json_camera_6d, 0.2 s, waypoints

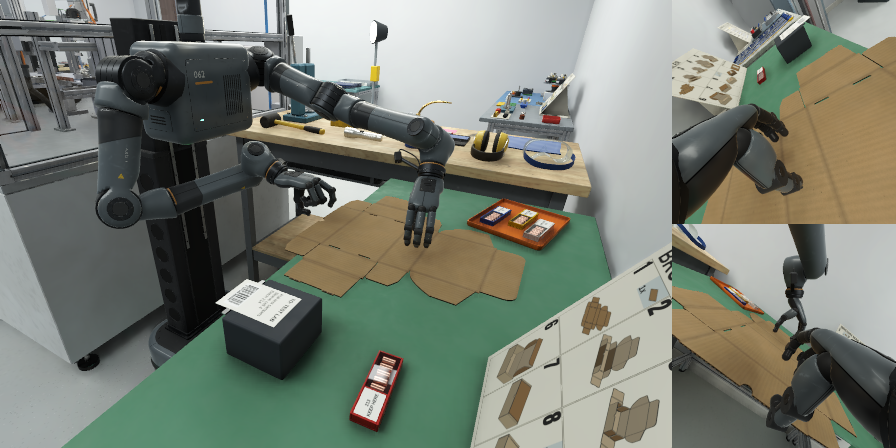R -45 -36 987, 40 88 24, 82 -23 -53, 35, tips 17 11 112, 27 81 113, 6 44 75, -13 40 67. L 189 20 892, -4 90 44, 29 -42 86, 64, tips 17 -9 124, 27 -87 125, 6 -90 125, -16 -90 121. Base. Camera 1275, 3 -90 -44
{"right": {"position": [-0.045, -0.036, 0.987], "rotation": [0.413, -0.412, 0.812, 0.817, -0.226, -0.530], "gripper": 0.035, "thumb": [0.017, 0.011, 0.112], "index": [0.027, 0.081, 0.113], "middle": [0.006, 0.044, 0.075], "ring": [-0.013, 0.040, 0.067]}, "left": {"position": [0.189, 0.020, 0.892], "rotation": [-0.957, -0.159, 0.241, 0.286, -0.416, 0.863], "gripper": 0.064, "thumb": [0.017, -0.009, 0.124], "index": [0.027, -0.087, 0.125], "middle": [0.006, -0.090, 0.125], "ring": [-0.016, -0.090, 0.121]}, "base": [0.000, 0.000, 0.000]}

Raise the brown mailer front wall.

{"right": {"position": [-0.046, -0.033, 0.988], "rotation": [0.425, -0.409, 0.807, 0.805, -0.236, -0.544], "gripper": 0.035, "thumb": [0.017, 0.011, 0.112], "index": [0.027, 0.081, 0.113], "middle": [0.006, 0.044, 0.075], "ring": [-0.013, 0.040, 0.067]}, "left": {"position": [0.189, 0.025, 0.890], "rotation": [-0.955, -0.157, 0.250, 0.294, -0.421, 0.858], "gripper": 0.070, "thumb": [0.017, -0.003, 0.123], "index": [0.027, -0.090, 0.125], "middle": [0.006, -0.089, 0.125], "ring": [-0.017, -0.090, 0.121]}, "base": [0.000, 0.000, 0.000]}
